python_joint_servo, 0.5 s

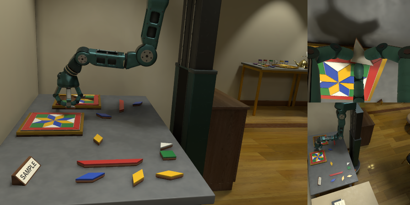R joints 8 0 93 -15 -56 -156, 439 -70 44, 0 1 -100, -89 47 1, 22, tips 0 -19 136, 17 10 135, -17 10 136. Torso joints 802. Base. Camera 420 1167 419, -28 -92 -27, -96 27 7
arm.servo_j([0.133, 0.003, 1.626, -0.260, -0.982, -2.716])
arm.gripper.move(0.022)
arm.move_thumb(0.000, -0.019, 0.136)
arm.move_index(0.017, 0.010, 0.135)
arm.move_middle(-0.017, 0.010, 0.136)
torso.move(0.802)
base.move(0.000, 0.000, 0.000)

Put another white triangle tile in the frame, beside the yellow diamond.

arm.servo_j([0.499, 0.003, 1.625, -0.269, -0.975, -2.712])
arm.gripper.move(0.008)
arm.move_thumb(0.000, -0.014, 0.133)
arm.move_index(0.009, 0.006, 0.130)
arm.move_middle(-0.010, 0.006, 0.131)
